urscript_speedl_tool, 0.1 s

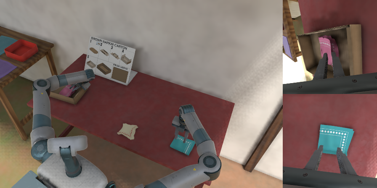R 270 1278 895, 0 100 -1, 88 0 -47, 45. L -501 1307 1368, -62 74 24, 69 67 -27, 14. Base. Camera 2158, 1 70 71, 100 -2 0

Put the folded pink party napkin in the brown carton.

speedl(in_tool([0.000, 0.004, 0.001, 0.00, 0.00, 0.00]), a=5) # right
rq_move(165) # right
speedl(in_tool([-0.002, -0.060, -0.106, -0.55, 0.01, -0.01]), a=5) # left
rq_move(226) # left
set_base([0.000, 0.000, 0.00])
